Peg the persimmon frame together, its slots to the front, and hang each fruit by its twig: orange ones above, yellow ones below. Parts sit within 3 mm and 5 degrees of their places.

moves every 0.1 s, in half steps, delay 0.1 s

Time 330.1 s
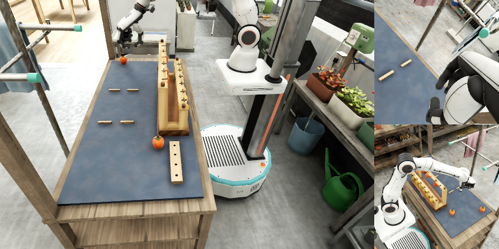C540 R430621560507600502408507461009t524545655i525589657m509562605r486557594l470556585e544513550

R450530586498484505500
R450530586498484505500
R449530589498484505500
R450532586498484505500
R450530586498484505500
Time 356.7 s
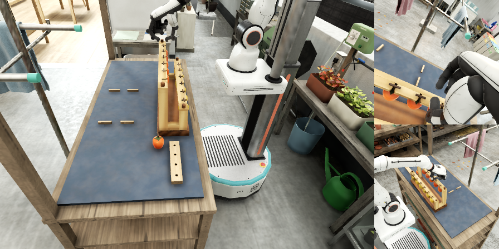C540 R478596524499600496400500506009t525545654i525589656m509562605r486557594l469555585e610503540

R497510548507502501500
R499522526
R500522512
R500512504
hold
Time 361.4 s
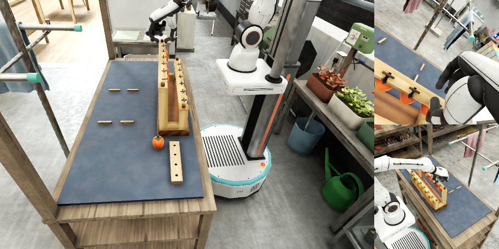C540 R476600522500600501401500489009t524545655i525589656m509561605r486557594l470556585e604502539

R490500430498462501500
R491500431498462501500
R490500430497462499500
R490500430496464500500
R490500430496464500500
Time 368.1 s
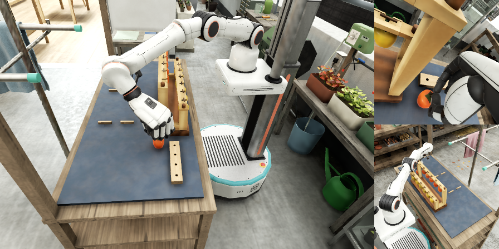C540 R480649407500600500594500465000t525554654i527576657m509562606r486557594l470556585e524566481

Rt500503499m500499495r500500496l501500496
Rt500503499i500496499m500500495r500500496l501501496
Rm500500495r500500496l501501496
hold
R504496502i501496498m500501497r500501497l500501498
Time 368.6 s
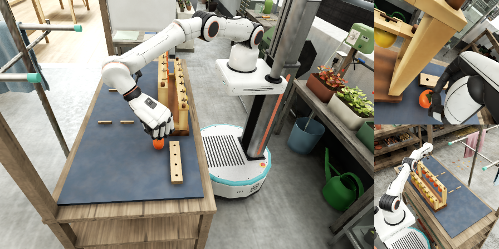C540 R480649407500600500594500465000t524555654i526575657m510562598r486557587l470557579e524566481

R504490502t501503499m500501498
R501480502
R501472502
R502470503t500505499i500496498m500500498r499501498l500500499
R502472503t500505498m500500497r499501497l500501498
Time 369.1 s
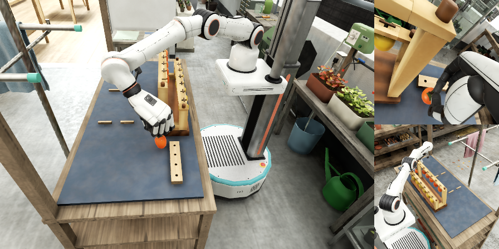C540 R480644407500600500594500465000t525555654i527574657m510563596r486558585l469558577e524563481

R501474502t500506498i501494497m500500496l500501497
R501482502t501506497m500501496r500501497l501501497
hold
R504498502m500501498r500502497l500501498
hold
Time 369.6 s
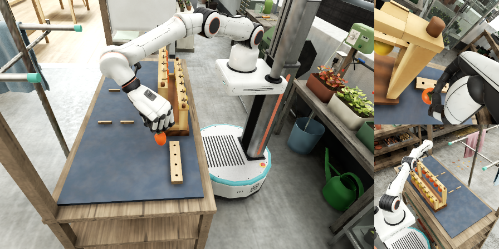C540 R480641407500600500594500465000t524555655i526574657m510564590r486560581l469559574e524562482

hold
R508492502500508500500
R516486500500518500500
R526478497500526500500
R532472496499530498500
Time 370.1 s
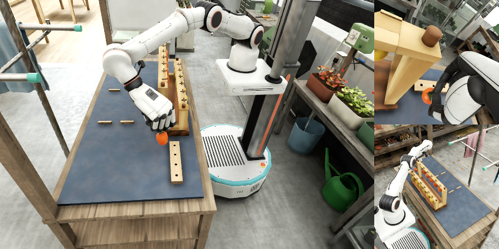C540 R483639406500600501589500454000t524555654i526574657m510564590r486561580l469560573e527553484

R534470495499534498500
R533470497497536499500
R535468496497538499500
R535468496497538499500
R536468495499538498500
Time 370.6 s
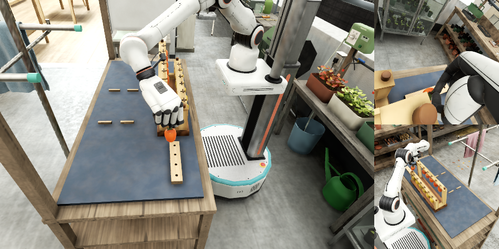C540 R492631404502600500568499426000t524555654i526574657m510564590r486561580l469560573e537533491

R535470496500536500500
R535468494498536501500
R535470494497536499500
R535470496497536499500
R535470496500536500500
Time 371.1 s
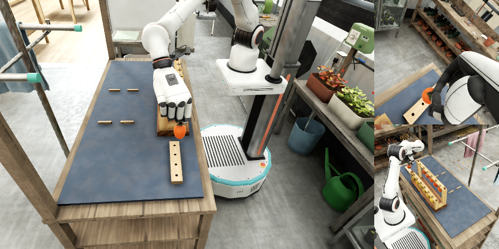C540 R502624403503600499538498407000t524555654i526574657m510564590r486561580l469560573e549519499

R536468495500536500500
R535470494497536499500
R535470496497536499500
R533470497500538500500
R527472503500536500500
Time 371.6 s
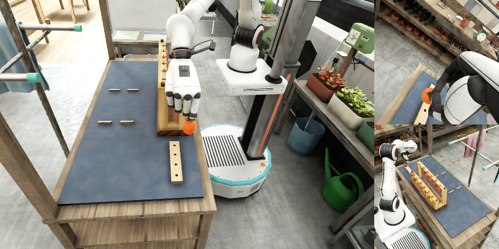C540 R511616401504600497503497400000t524555654i526574657m510564590r486561580l469560573e562509507

R519474510500536500500
R510476517500536500500
R500480525500536500500
R493482532500536500500
R487484537500536500500
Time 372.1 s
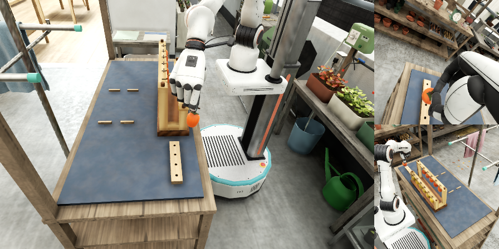C540 R512611406504600496468497405000t524555654i526574657m510564590r486561580l469560573e572504516

R484484541500536500500
R484484541500536500500
R483486539502536499500
R485488538502534499500
R485486538503534501500
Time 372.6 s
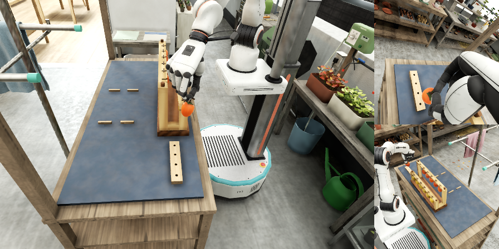C540 R508608416504600493438497422000t524555654i526574657m510564590r486561580l469560573e578502524

R483484539503536501500
R483486539502536499500
R482486542502536499500
R482484542504538500500
R482486542504538500500
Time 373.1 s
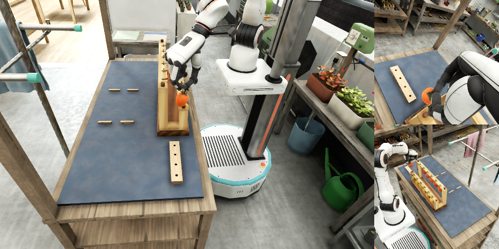C540 R504604427503600492415499448000t524555654i526574657m510564590r486561580l469560573e582500530

R481486540503536501500
R482486542503538501500
R482486542504538500500
R482486542503538498500
R481486540502538499500
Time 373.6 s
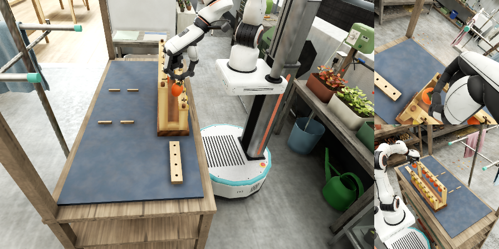C540 R499601437502600491402500481000t524555654i526574657m510564590r486561580l469560573e584500533

R483488539503534501500
R487496535504528500500
R489508529503524498500t501506498i502493496m499500499
R492522518503516498500
R496530509
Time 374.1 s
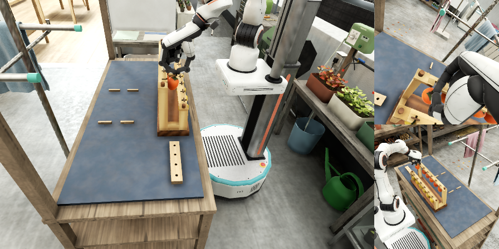C540 R495602444501600492400501505000t525556655i527574657m509564589r486561580l469560573e584500532

R498520505
R500506504501502502500
hold
R501498502500500500500
R501498502
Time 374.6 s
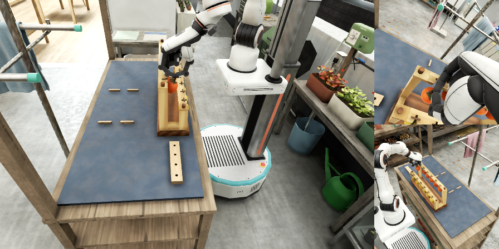C540 R495604445500600492400501507000t525556655i528574658m509564589r486561580l469560573e583500530

hold
hold
R498498505496498500500
R494500510491496500500
R493500511491494500500
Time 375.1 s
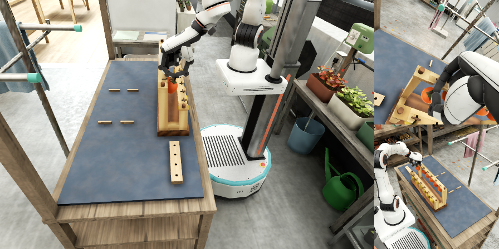C540 R495605445500599489400501505000t525556655i528574657m509564589r486561580l469560573e584500532

R492500509491494500500
R490500506
R484500504497500499500
R482500501
R479498500
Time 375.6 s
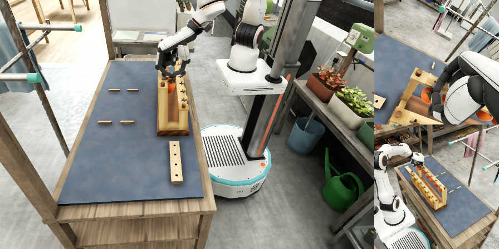C540 R491605446501599485400502502000t525556655i528574658m509564589r486561580l469560573e583500532

R479496500
R480498502
R480498502
R480498502
R487500501
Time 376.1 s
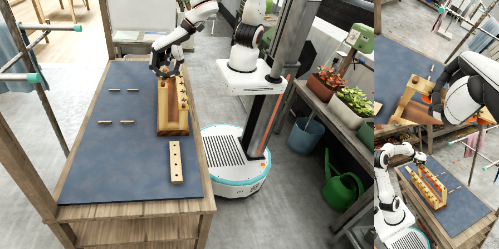C540 R485605445501599485400502502000t525556655i528574657m509564589r486561580l469560573e581501529

R492502502
R497502502
R499502503
hold
hold
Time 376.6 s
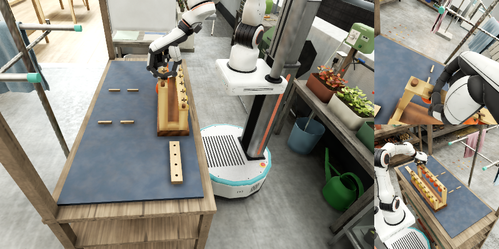C540 R484606445501599485400502502000t525556655i528574657m509564589r486561580l469560573e580501529

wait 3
R499500503
hold
hold
Rt501504498i501494496
Rt500501500i500498499
R501500502t500499500i500501500
Rt500498500i500502500
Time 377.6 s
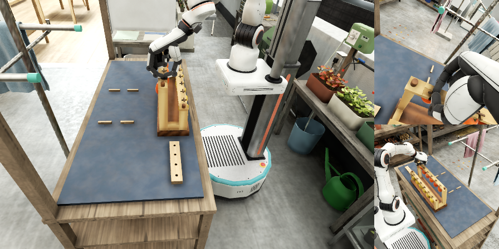C540 R484606445501599485400501502000t525556655i528575657m509564589r486561580l469560573e580501528

Rt500497500i500502500
Ri500502500
Rt500493501i499507500m500499502r500499502l500499502
Rt500486501i498512499m500499508r500498506l500500504
Rt499480501i497516499m500497511r500498505l501498505
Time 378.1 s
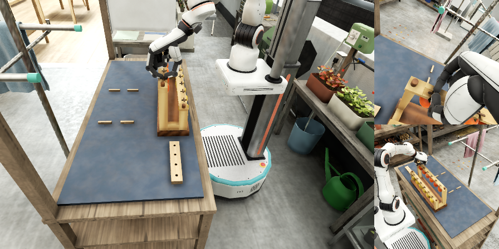C540 R484606445501599485400501502000t525552654i527581657m509563590r486560581l468559574e580501528

Rt498476501i497517499m500498511r500498509l502497508
Rt498484500m500500508l502497505
Rt499497500r500499506l501498504
R502494503t500505500m500501503r500500503l500500503
R504478502r500500503
